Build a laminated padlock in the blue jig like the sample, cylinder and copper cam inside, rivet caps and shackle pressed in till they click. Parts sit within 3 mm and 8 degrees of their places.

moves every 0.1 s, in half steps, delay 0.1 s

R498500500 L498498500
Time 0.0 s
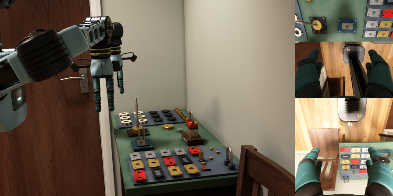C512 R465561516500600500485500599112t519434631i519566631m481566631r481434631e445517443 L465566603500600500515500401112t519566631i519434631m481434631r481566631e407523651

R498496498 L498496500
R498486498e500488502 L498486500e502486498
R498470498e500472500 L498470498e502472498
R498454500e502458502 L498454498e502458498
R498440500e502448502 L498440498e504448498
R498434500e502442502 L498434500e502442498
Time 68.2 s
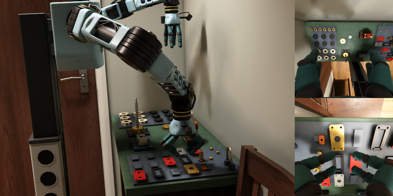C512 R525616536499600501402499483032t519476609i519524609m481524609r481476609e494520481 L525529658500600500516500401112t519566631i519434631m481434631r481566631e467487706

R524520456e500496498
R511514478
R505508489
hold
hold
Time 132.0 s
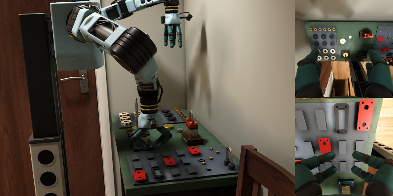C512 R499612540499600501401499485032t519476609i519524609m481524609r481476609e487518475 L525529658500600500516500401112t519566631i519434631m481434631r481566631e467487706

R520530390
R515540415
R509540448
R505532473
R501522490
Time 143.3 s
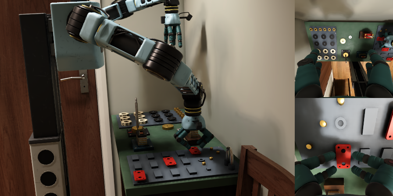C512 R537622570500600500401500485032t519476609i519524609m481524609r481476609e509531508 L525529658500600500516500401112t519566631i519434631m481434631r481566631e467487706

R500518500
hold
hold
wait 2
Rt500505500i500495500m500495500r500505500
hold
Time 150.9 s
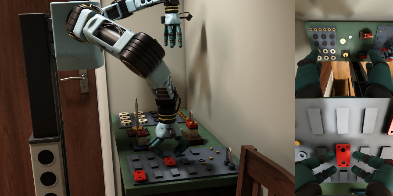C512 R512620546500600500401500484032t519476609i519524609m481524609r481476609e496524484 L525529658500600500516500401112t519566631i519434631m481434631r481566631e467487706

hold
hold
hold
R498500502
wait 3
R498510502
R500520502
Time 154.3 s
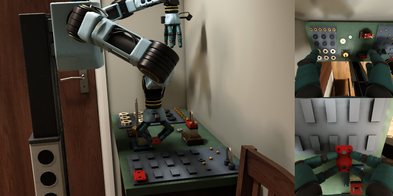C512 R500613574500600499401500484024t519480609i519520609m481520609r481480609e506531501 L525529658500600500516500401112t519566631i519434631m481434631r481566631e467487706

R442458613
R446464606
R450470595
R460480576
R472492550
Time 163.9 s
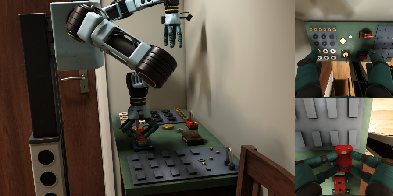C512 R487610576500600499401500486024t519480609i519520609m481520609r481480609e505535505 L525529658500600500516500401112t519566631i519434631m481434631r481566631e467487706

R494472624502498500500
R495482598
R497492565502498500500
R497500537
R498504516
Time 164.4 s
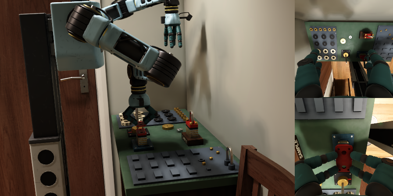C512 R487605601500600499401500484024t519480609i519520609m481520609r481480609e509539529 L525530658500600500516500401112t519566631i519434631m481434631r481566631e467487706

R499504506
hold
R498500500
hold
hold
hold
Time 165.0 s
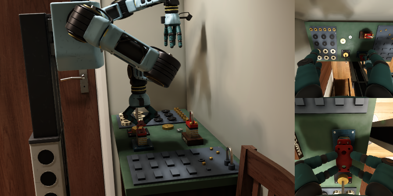C512 R487606602500600500401500484024t519480609i519520609m481520609r481480609e509540530 L525529658500600500516500401112t519566631i519434631m481434631r481566631e467487706

hold
hold
R499498496
R499498494
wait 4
R497512496
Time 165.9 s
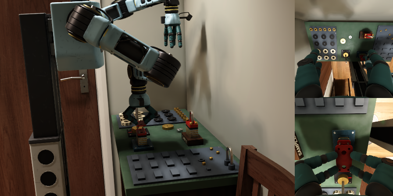C512 R487605602500600500401500484024t519480609i519520609m481520609r481480609e509540529 L525529658500600500516500401112t519566631i519434631m481434631r481566631e467487706

R497522496
R497530494
R499530496
R499526496
R500520498
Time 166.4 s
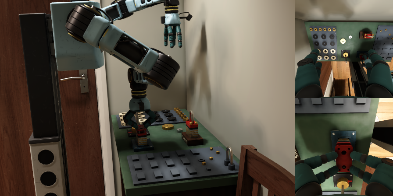C512 R487610601500600500401500484024t519480609i519520609m481520609r481480609e508541529 L525529658500600500516500401112t519566631i519434631m481434631r481566631e467487706

R498512498
R498506498
hold
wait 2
R498500498t500503499i500495498m500495497r500504498
Rt500499500i500499500m500499500r500499500
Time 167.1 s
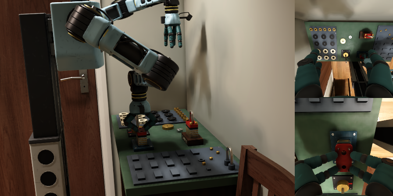C512 R487613601500600500401500484024t519480609i519520609m481520609r481480609e507542529 L525529658500600500516500401112t519566631i519434631m481434631r481566631e467487706

Rt500498500i500502500m500502500r500498500
R500496498t500496500i500504500m500504500r500496500
R500486498
R507474495m500503500
R533466488
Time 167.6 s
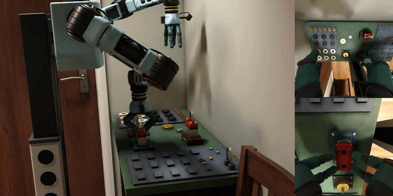C512 R487611601500600500401500484031t519476609i519524609m481524609r481476609e508541529 L525529658500600500516500401112t519566631i519434631m481434631r481566631e467487706

R564466479
R595480469
R612498465
R624510461
R626516461
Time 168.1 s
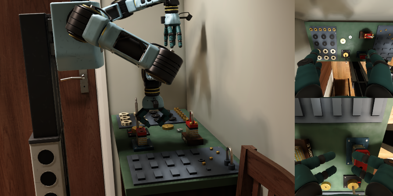C512 R503608597500600500401500484032t519476609i519524609m481524609r481476609e510536523 L525529658500600500516500401112t519566631i519434631m481434631r481566631e467487706

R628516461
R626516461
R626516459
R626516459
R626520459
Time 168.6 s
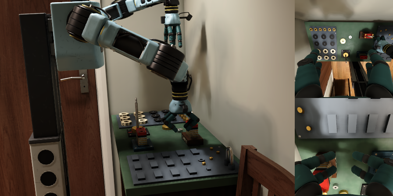C512 R532612588499600500401499484032t519476609i519524609m481524609r481476609e512532518 L525529658500600500516500401112t519566631i519434631m481434631r481566631e467487706

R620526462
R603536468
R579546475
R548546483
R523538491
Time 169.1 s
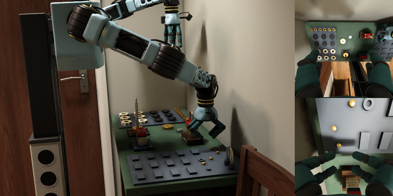C512 R552619581499600500401499484032t519476609i519524609m481524609r481476609e512534523 L525529658500600500516500401112t519566631i519434631m481434631r481566631e467487706

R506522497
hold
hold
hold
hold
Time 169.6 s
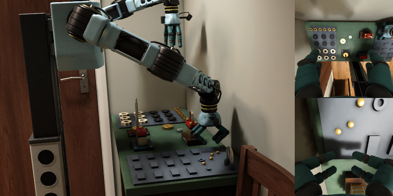C512 R553622581500600500401500484032t519476609i519524609m481524609r481476609e511535525 L525529658500600500516500401112t519566631i519434631m481434631r481566631e467487706

hold
hold
R498498500
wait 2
R497496492
R496492482
R494494458
R494496436e497488448
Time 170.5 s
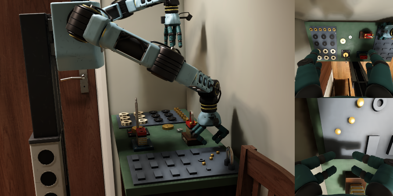C512 R553622581500600500401500484032t519476609i519524609m481524609r481476609e511535524 L525529658500600500516500401112t519566631i519434631m481434631r481566631e467487706

R492502424e494488440
R492504426
R492504443
R495502460
R497500478
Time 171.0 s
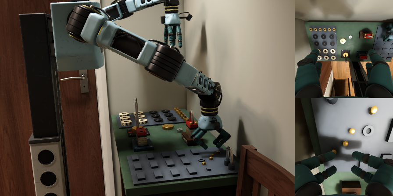C512 R551622568500600500401500484032t519476609i519524609m481524609r481476609e510533512 L525529658500600500516500401112t519566631i519434631m481434631r481566631e467487706

hold
hold
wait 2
R498502498t500505500i500495500m500495500r500505500
R497506496
R497512494t500505500i500495500m500495500r500505500
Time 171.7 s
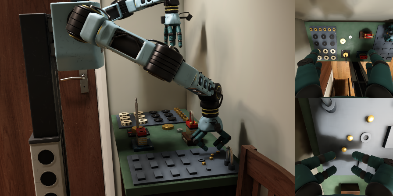C512 R551622565500600500401500484028t519478609i519522609m481522609r481478609e509533511 L525529658500600500516500401112t519566631i519434631m481434631r481566631e467487706

R497516494t500505500i500495500m500495500r500505500
R497516496t500505500i500495500m500495500r500505500
R498516498t500501499i500498499m500498499r500502499
R498512498t500503498i500495497m500495497r500505497
R498510498t500501499i500498499m500498499r500502499
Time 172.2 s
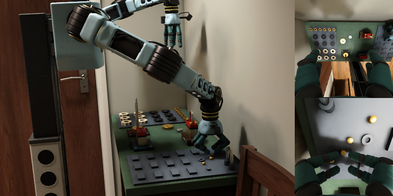C512 R551625564500600500401500484016t519484609i519516609m481516609r481484609e509534512 L525529658500600500516500401112t519566631i519434631m481434631r481566631e467487706

Rt500503499i500496498m500496498r500504498
Rt500504498i500494497m500494497r500506497
Rt500500501i500500501m500499501r500500501
Ri500502502m500502502r500498502
hold
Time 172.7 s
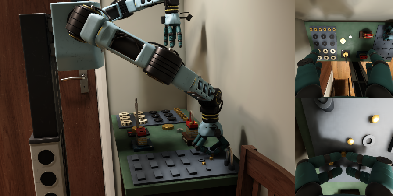C512 R551627564500600500401500484007t519488607i519511606m481511606r481489606e509534512 L525529658500600500516500401112t519566631i519434631m481434631r481566631e467487706

hold
Rt500504501i500496501m500496501r500504501
hold
Rt500505500
Rt500505500i500495500m500495500r500505500
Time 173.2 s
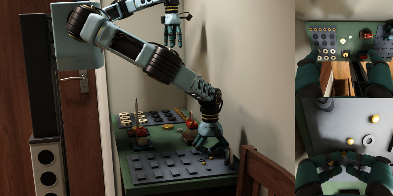C512 R551627564500600500401500484005t519490609i519511609m481510609r481490609e509534512 L525529658500600500516500401112t519566631i519434631m481434631r481566631e467487706

Rt500500499i500501500m500495500r500505500
Rt500499500i500501500m500495500r500505500
Rt500501499i500498499m500499499r500501499
Rt500504498i500495497m500498497r500502497
R494496503
R487488508
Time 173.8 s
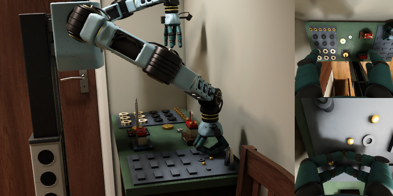C512 R551626564500600500401500484002t519491609i519510609m481507609r481493608e509534512 L525529658500600500516500401112t519566631i519434631m481434631r481566631e467487706

R465480523i500495497m500498498r500502498
R435470541i500494497m500497498r500503498
R409466559t500504498i500494496
R390462571i500493495m500496497r500504497
R383462578
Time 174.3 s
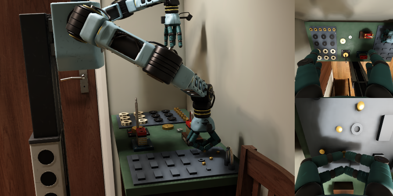C512 R541622571500600500401500484002t519491609i519510609m481506608r481494608e509534510 L525529658500600500516500401112t519566631i519434631m481434631r481566631e467487706

R380460581t500505497i500492495m500495497r500505497
R378460583e507508537
R378460581e508508547
R378462581
R380462581
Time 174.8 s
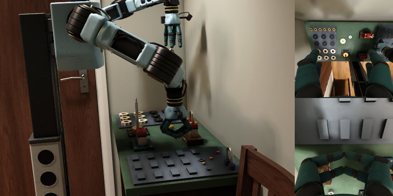C512 R517614588501600500401501484002t519491609i519510609m481506608r481494608e510535517 L525529658500600500516500401112t519566631i519434631m481434631r481566631e467487706

R380462581
R379462579
R383464576
R392470569
R413480556
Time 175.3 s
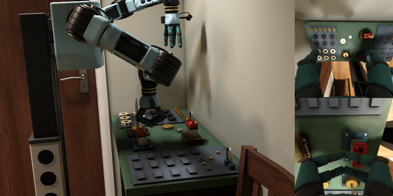C512 R493606605501600500401501484002t519491609i519510609m481506608r481494608e509540533 L525529658500600500516500401112t519566631i519434631m481434631r481566631e467487706

R441492538
R464500521
R481504509
hold
R496502501
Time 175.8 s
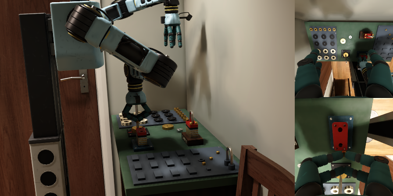C512 R483605612500600500401500484002t519491609i519510609m481506608r481494608e507542540 L525529658500600500516500401112t519566631i519434631m481434631r481566631e467487706

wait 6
R499500496
hold
hold
hold
R500508498
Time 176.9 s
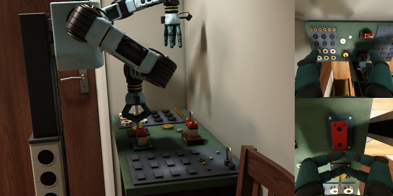C512 R483606612500600500401500484002t519491609i519510609m481506608r481494608e507542540 L525529658500600500516500401112t519566631i519434631m481434631r481566631e467487706

R500520498
R500528498
R500528498
R497526496
R498524498
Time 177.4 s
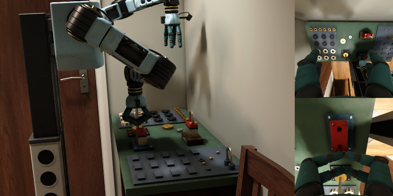C512 R483610612500600500401500484002t519491609i519510609m481506608r481494608e506543540 L525529658500600500516500401112t519566631i519434631m481434631r481566631e467487706

R497526496
R499530496t500504498i500494497m500497498r500503498
Rt500503500i500495499m500498499r500501499
hold
R499500494t500503499i500494498m500497498r500503498
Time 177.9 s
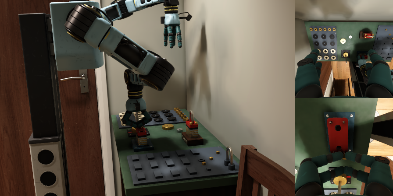C512 R483613613500600499401500484002t519492608i519510608m481506608r481494608e505544541 L525530658500600500516500401112t519566631i519434631m481434631r481566631e467487706

R499492496
R499486496t500504498i500493496m500496497r500504497
R499484496
R497486496t500505496i500492494m500495496r500505496
hold
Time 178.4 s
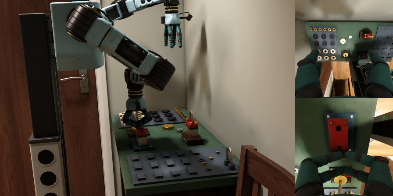C512 R483611612500600500401500484002t519491609i519510609m481506608r481494608e505544540 L525530658500600500516500401112t519566631i519434631m481434631r481566631e467487706

hold
hold
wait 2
R500506498
R500510498
R498516498
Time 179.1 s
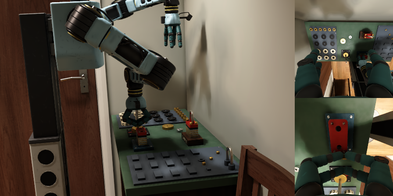C512 R483611612500600500401500484002t519491609i519510609m481506607r481494607e505544540 L525529658500600500516500401112t519566631i519434631m481434631r481566631e467487706

R498518498
R498518498
R499518496
R499518496t500505498
R499514496
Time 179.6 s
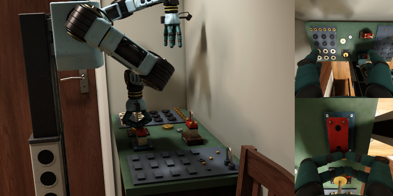C512 R483613612500600500401500484002t519491607i519510607m481506607r481494607e505544541 L525529658500600500516500401112t519566631i519434631m481434631r481566631e467487706

R499502496
R499490496
R499484496
R499482496
hold
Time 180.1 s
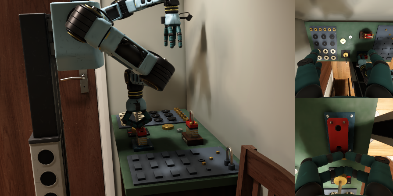C512 R483612612500600500401500484002t519491609i519510608m481506607r481494607e505544540 L525530658500600500516500401112t519566631i519434631m481434631r481566631e467487706

hold
R498496498t500506496i500492496
hold
hold
hold
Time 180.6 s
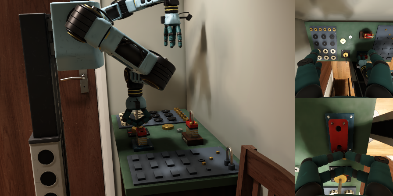C512 R483610612500600500401500484002t519492609i519510610m481506607r481494607e506544540 L525529658500600500516500401112t519566631i519434631m481434631r481566631e467487706

R498506498
R498514498
R498520498t500505496i500491493
R498522498
R499522496
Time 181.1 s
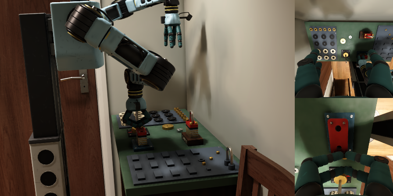C512 R483612612500600500401500484002t519492609i519510610m481506607r481494607e505544540 L525529658500600500516500401112t519566631i519434631m481434631r481566631e467487706

R499526496
hold
R499520496t500505499i500492497
R499504496
R499490496
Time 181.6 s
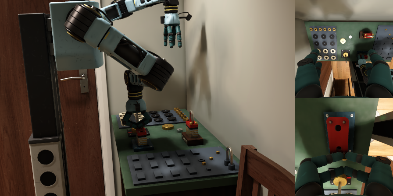C512 R483613612500600499401500484002t519492606i519510607m481506607r481494607e505545541 L525529658500600500516500401112t519566631i519434631m481434631r481566631e467487706

R499482496
R499482496
R497484496
Rt500505496i500491494
hold
